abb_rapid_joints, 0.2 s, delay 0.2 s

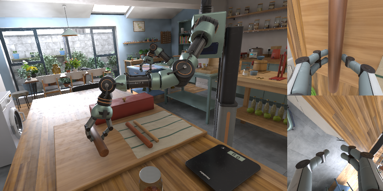R joints 18 4 118 4 -110 2, 542 -251 208, 43 0 -91, 91 0 43, 28, tips 0 -23 145, 12 22 146, -12 22 146. L joints 24 46 60 34 -74 24, 535 655 89, 24 23 -94, -68 -65 -33, 30, tips 0 23 145, 12 -24 146, -12 -24 146. Torso joints 896. Base. Camera 170 1186 463, 25 -92 -31, -97 -24 -6
T_ROB_R: MoveAbsJ [17.5,4.1,117.6,4.3,-109.7,2.2], vmax, fine, tool0;
T_ROB_R: g_MoveTo 27.6;
T_ROB_R: Set_thumb [0.0,-22.8,145.5];
T_ROB_R: Set_index [11.5,22.0,146.4];
T_ROB_R: Set_middle [-11.5,22.0,146.4];
T_ROB_L: MoveAbsJ [23.5,46.2,60.5,33.9,-73.8,23.6], vmax, fine, tool0;
T_ROB_L: g_MoveTo 30.3;
T_ROB_L: Set_thumb [0.0,23.3,145.1];
T_ROB_L: Set_index [11.5,-24.1,146.3];
T_ROB_L: Set_middle [-11.5,-24.2,146.2];
Set_torso [895.7];
Set_base [0.0,0.0,0.0];

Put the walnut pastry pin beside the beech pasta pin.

T_ROB_R: MoveAbsJ [17.5,4.2,117.5,4.4,-109.6,2.2], vmax, fine, tool0;
T_ROB_R: g_MoveTo 27.7;
T_ROB_R: Set_thumb [0.0,-23.0,145.5];
T_ROB_R: Set_index [11.5,21.6,146.5];
T_ROB_R: Set_middle [-11.5,21.6,146.5];
T_ROB_L: MoveAbsJ [-1.8,58.7,90.6,45.0,-75.0,45.9], vmax, fine, tool0;
T_ROB_L: g_MoveTo 15.4;
T_ROB_L: Set_thumb [0.0,10.4,140.5];
T_ROB_L: Set_index [11.5,-12.7,142.8];
T_ROB_L: Set_middle [-11.5,-12.9,143.4];
Set_base [0.0,-0.1,0.0];
